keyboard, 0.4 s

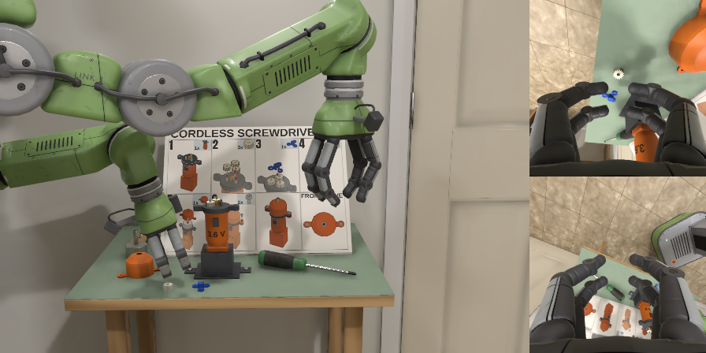R 120 208 822, 0 100 0, -89 0 -45, 33, tips 18 -24 147, 18 24 147, -18 24 147, -18 -24 147. L -169 380 938, 29 96 8, -27 0 96, 24, tips 18 20 131, 18 -20 131, -18 -20 130, -18 20 131. Base. Camera 418, 0 21 98, 100 1 0

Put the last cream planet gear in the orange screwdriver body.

L> d1 f27 x5 thumb 0 -5 0 index 0 3 0 middle 0 3 0 ring 0 -3 0
